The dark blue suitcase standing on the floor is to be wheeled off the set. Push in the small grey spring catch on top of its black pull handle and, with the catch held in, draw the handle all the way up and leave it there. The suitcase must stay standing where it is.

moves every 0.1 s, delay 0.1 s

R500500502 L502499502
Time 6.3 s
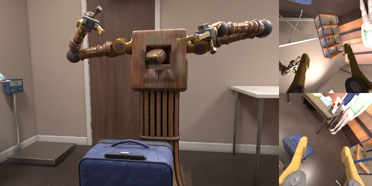C506 R443454494521543412411471465100e394479589 L550471470417528453549498413100e665449531

R500501503 L502501502
R500507503e498497498 L502508502e494499490
R500517503e498507498 L501517502e494509489
R500526502e498515498 L501527502e494518489
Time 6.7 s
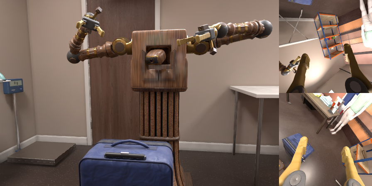C506 R443457494521543412411471464100e394482589 L550474470417529452549498413100e665452531

R501530502e498519498 L501530502e494522489
R500529502e498518498 L502529502e494522490
R500527503e498517498 L502527502e494521490
R500523502e497513497 L502523502e494517491
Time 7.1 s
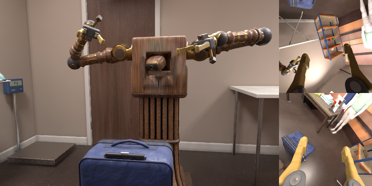C506 R443467494521543412411471464100e394492589 L550485470417528453549498413100e665462531

R500515502e497506496 L501516502e494510492
Le493501491
hold
hold
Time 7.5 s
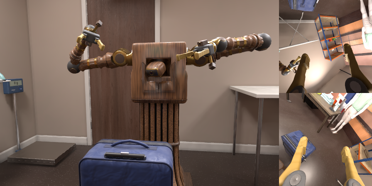C506 R443471494521543412411471464100e394496589 L550489470417529453549498413100e665466531

hold
hold
hold
R502506499504503496500 L498503499497501497496
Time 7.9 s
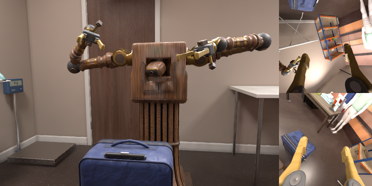C506 R443471494521543412411471464100e394496589 L550489470417529453549498413100e665466531

R504512495508506491492e496472498 L493508496494503493488
R507522489514511484500e495458496 L486515492490506488500
R509530484518514479486 L480520489488508484488
R512539478521517477500 L473526487486510481500
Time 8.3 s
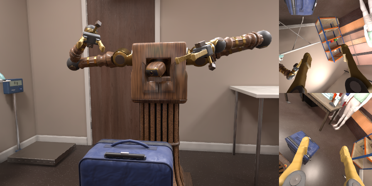C506 R444476491520550415406485470089e393491589 L547492468418532454545487411085e663464527

R514546473522520476492 L467531483485511481486
R515551470522522477500 L464535482485512481500
R516553470522523478492 L463537481485512482486
R515552470521524480500e510450441 L463537482485512482500
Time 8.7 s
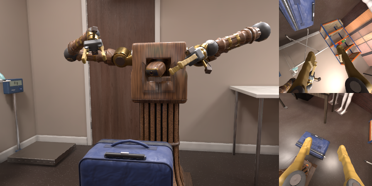C506 R450495479517567428402521497070e393472578 L534505461421545458525461411054e647455508

R515552470521525481492 L463537481485513482486
R515552470521527482500 L464537481485514482500
R516553470520528483492 L464538481486514482486
R516553470520529484500 L465538482486515482500
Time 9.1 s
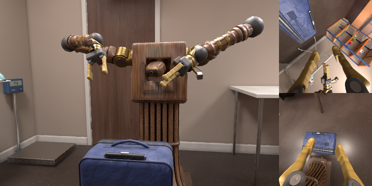C506 R454511470513579440411536529058e396462564 L523516455424553462504445416037e634453497

R516552470519530486493 L465538482486515483486
R515552470519531487500 L466538482487516483500
R516552470518532489492 L466538481487516483489
R515552471518532490500 L467539482487517483500
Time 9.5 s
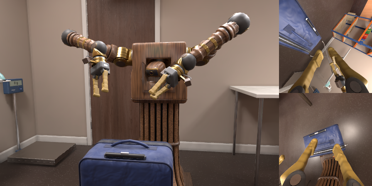C506 R460529459509590456435538565044e405456542 L511529448429562467477435428013e612451488

R515552471518533492496 L467539482488518484493
R516551471517534493500 L468539483488518485500
R516550471517534495500 L468539483489519485500
R515547473516534497500 L470537485489519485500
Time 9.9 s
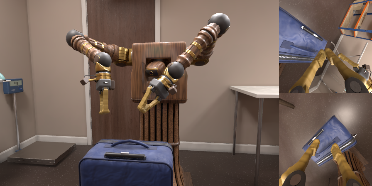C506 R465550447504597477474523594036e422463518 L498545441436572473447433448000e583453484

R513542477515534498500 L474533487489519486500
R511535481513529500500 L479527490491516488500
R509528485509523500500 L483523492493513491500
R507521489505514500500 L487517494
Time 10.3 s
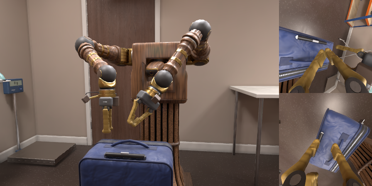C506 R469563439500600493509507599036e437473506 L489556436442578477429438468000e566460486

R505515493 L491513497498503497500
R503508497 L496507499
hold
hold
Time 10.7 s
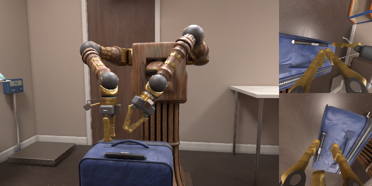C506 R471568437500600495515505599036e441478504 L487559435443579478426439471000e561463486

hold
R499498502500500501500
hold
R500498502
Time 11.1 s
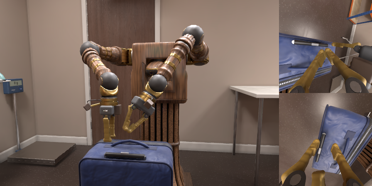C506 R471567437499600495515505599036e441478503 L487559435443579478426439471000e561463486

hold
hold
hold
R500497503 L502499503
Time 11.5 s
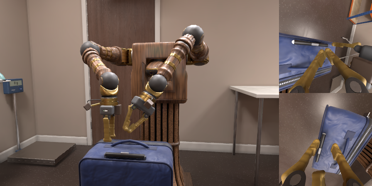C506 R471567437499600495515505599036e441477503 L487559435443579478426439471000e561463486

hold
hold
hold
R500499502
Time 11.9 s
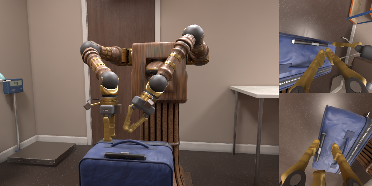C506 R471567437499600495515505599036e441477503 L487559435443579478426439471000e562463486

hold
R501502501 L500501500
R502506499 L498505499
R502514498500500500496 L496512497
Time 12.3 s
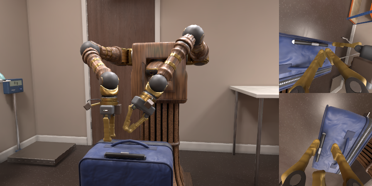C506 R471567437499600495515505599036e441477503 L487559435443579477426439471000e562463486

R502521497 L495519495
R502528497500500500496 L495524494
R502530498 L496527495
R501528500 L498526498
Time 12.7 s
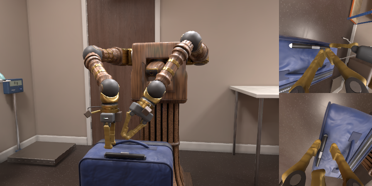C506 R471575435499600496515504599029e444483502 L485566432443579478426439471000e559470486

R500522501 L499524500
R500516502 L501519500
R500511502 L501515501
R500507503 L502511502
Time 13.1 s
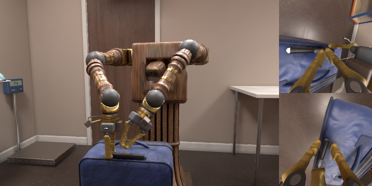C506 R472584434499600496515504599029e448490501 L484575431443579478426439471000e557480486

R500505503 L502509502
R500506503499500500471 L502508502
L502507502
L502506502
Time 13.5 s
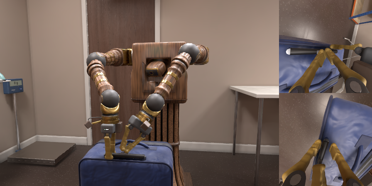C506 R472584434499600496515504599023e448491501 L484578431443579478426439471000e557483486

L502507502
L502506502
L502505503
hold
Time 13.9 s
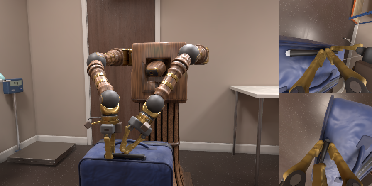C506 R471584434499600495515505599014e449491501 L484579431443579477427439471000e557484486

hold
R500499505 L502504503
R500494505 L502503503
R500490504 L502500503
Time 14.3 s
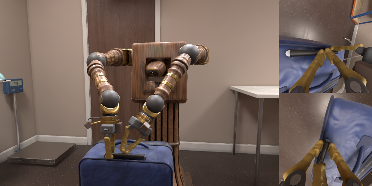C506 R471584434499600495515505599014e448491501 L484579431443579477426439471000e557484486

R500487504 L502497503
R500482504 L502492502
R500476503 L502486502
R500469503 L502479502
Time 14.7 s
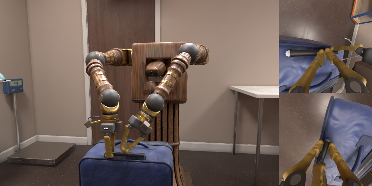C506 R471582434499600495516505599014e447489501 L484576431443579478426439471000e557481486

R500463502 L502473502
R501450502 L502465502
R501445502 L502459502
R501441502 L502455502
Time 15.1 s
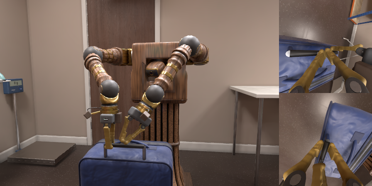C506 R471570434499600495516505599014e444481502 L483565431443579477426439471000e558471486

R501442502 L502456502
R501441502 L502456501
R501441502 L502456502
R501441502 L502456502
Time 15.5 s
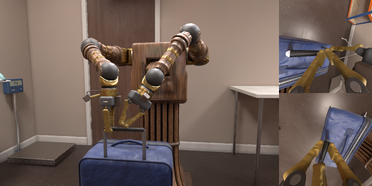C506 R471555434499600496516504599014e442471504 L483549431443579477426439471000e558458489

R501441502 L502456502
R501441502 L502457502
R501441502 L502457502
R501441502 L502457502
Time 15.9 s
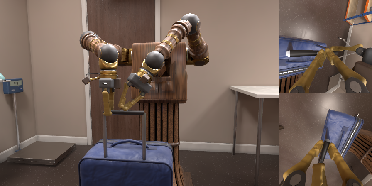C506 R471539434499600496516504599014e441463506 L483533431443579477427439471000e559447494

R501441502 L502457502
R501441502 L502457502500501500500
R501442502 L502458502
R501443503 L502459502
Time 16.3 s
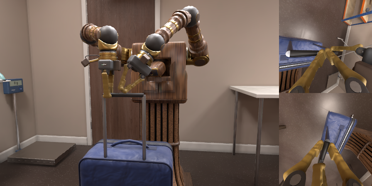C506 R471522434499600496515504599014e441456508 L483517431443579478426439471000e560438499

R501444503 L502461503500500500500
R501447504 L502464503
R501452504 L502469503
R501459504 L501476503
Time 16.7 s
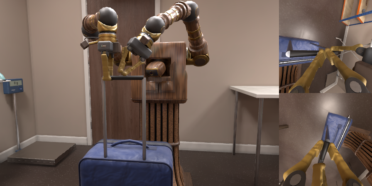C506 R471509434499600496515504599014e442451510 L484504431443579477427438471000e560433503

R501465504 L501482503
R501471504 L502488503
R501475504 L502492503
R501480504 L502497503
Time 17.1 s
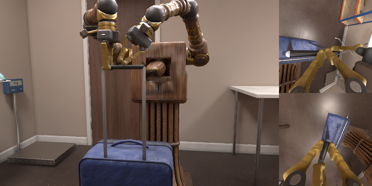C506 R471500434499600495515505599014e444447510 L484495431443579477427438471000e560430506

R501484504 L501501503
R501487504 L501504503
hold
L501504503
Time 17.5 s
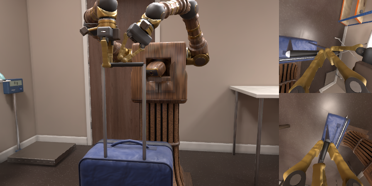C506 R472499434499600496515504599014e445447511 L484494431443579478427439471000e560430506

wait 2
R501490504 L501502503
R501491504 L501500503
R501492504 L501497504
R500501504499500501528 L502493504
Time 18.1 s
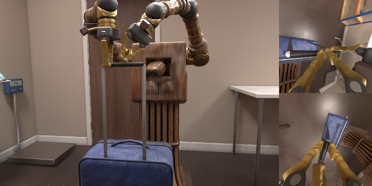C506 R472499434499600496515504599014e445447511 L484493431443579478426439471000e560430506

L504488506
R500500504 L508484508
R499497504499500500500 L513481509
R499488505496500500518 L517480512
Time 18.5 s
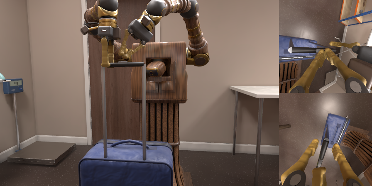C506 R472498434499600494515506599042e445446511 L485490432443579478426439471000e561428507

R497476510493500499500 L521481515
R495468516490500499527 L523483517500500500529
R491468523488500499500 L525486517
R489471529488500499528e470491525 L526488517500500500540
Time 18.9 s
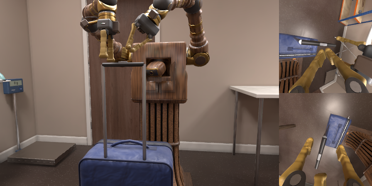C506 R470489438500599484515516598079e438440518 L493483437443579477427439471015e568420513

R486477535488500499500 L527489517500500500540
R486483537488500499511 L526490517500500500540
R486488535488500499500 L524492516501500500532
R488492531488500499500 L520493514500500500532
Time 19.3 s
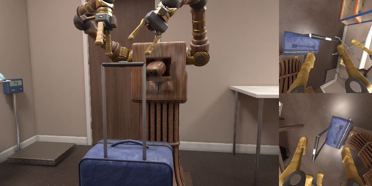C506 R466483447501596471515528595100e427437529 L501480441443579477427438471077e574415517

R490495524490500499500 L516495511
R493497518493500499500 L512497508
R496498511496500499500 L507498505
R499499507
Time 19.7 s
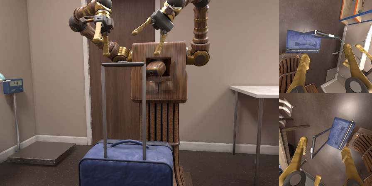C506 R463481455502592460516539591100e417437540 L506479445443579477427438471100e580412520

L501499502
hold
hold
hold
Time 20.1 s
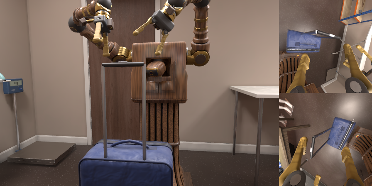C506 R463481456502591459516540590100e416438542 L506479445443579477427438471100e580412521

hold
L500499502
R500500502
hold
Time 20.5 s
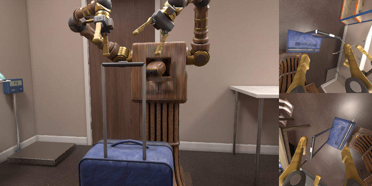C506 R463481456502591459516540590100e416438542 L506479445443579477427438471100e580412521

hold
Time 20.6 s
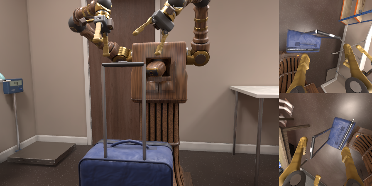C506 R463481456502591460516540590100e416438542 L506479445443579477427438471100e580412521

R501499502
done
